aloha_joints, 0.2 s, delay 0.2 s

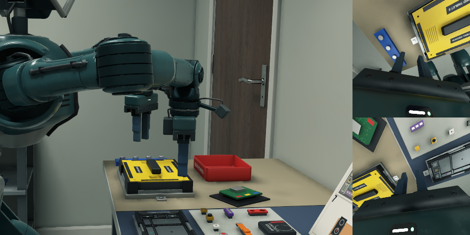R joints 107 55 -105 119 -82 85 -106, 391 -214 96, 0 0 -100, -19 -98 0, 23. L joints 103 48 -98 128 98 -87 40, 345 160 101, 1 1 -100, -62 -78 -1, 34. Torso joints 282. Base. Camera 160 -1318 371, 19 97 -14, 98 -19 3
[1.802, 0.845, -1.705, 2.233, 1.705, -1.517, 0.705, 0.31, 1.868, 0.953, -1.831, 2.080, -1.427, 1.479, -1.852, 0.20, 0.282, 0.000, 0.000, 0.000]

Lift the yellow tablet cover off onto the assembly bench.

[1.749, 0.482, -1.649, 2.056, 1.701, -1.514, 0.290, 0.37, 1.867, 0.954, -1.831, 2.081, -1.428, 1.478, -1.852, 0.20, 0.282, 0.000, 0.000, 0.000]
